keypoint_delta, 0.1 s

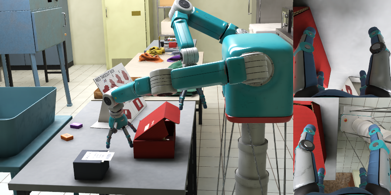R 180 518 1671, 5 100 0, 65 -3 -76, 126, tips 0 -73 123, 73 0 124, 0 73 124, -73 0 123. L -141 651 1624, 8 96 25, -78 22 -59, 126, tips 0 72 123, 73 0 123, 0 -76 122, -73 0 123. Base. Camera 714, -1 28 96, 100 4 0

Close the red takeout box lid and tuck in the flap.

R462483502494497502494504502t500500500i500500500m500500500r500500500 L500501500500499500500499500t500500499i500500500m500500500r500500500
